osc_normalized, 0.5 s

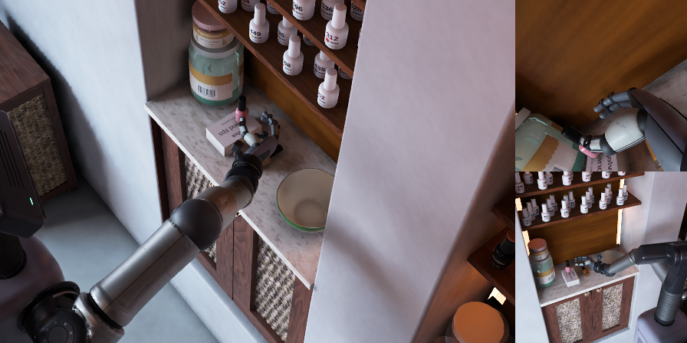R 668 96 100, 34 94 -3, 92 -34 -20, 39, tips 13 14 105, 20 65 105, 5 65 105, -8 34 55. Camera -75 -774 1587, 37 42 -83, 78 -63 3

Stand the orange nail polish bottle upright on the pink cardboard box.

[0.066, -0.178, 0.006, -0.358, 0.411, 0.000, 0.04, 0.000, 0.000, 0.000, 0.000, 0.000, 0.000, 0.000, 0.000, 0.000, 0.000, 0.000, 0.000]
